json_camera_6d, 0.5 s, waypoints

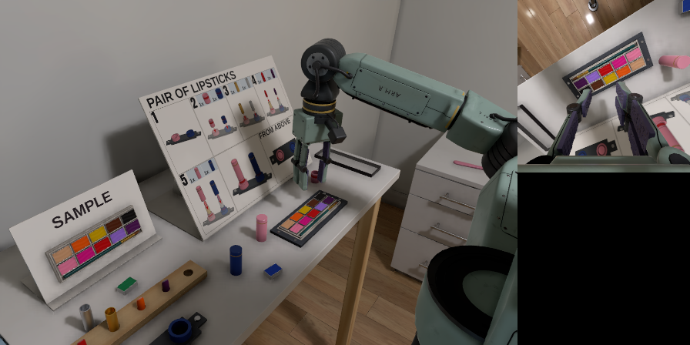R 112 7 857, -2 86 51, -92 18 -35, 40. Base. Camera 529, 2 -86 -51
{"arm": {"position": [0.112, 0.007, 0.857], "rotation": [0.395, 0.473, -0.788, -0.919, 0.180, -0.352], "gripper": 0.040}, "base": [0.000, 0.000, 0.000]}

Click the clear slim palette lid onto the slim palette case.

{"arm": {"position": [0.133, -0.012, 0.887], "rotation": [0.027, 0.504, -0.863, -0.999, -0.009, -0.037], "gripper": 0.043}, "base": [0.000, 0.000, 0.000]}
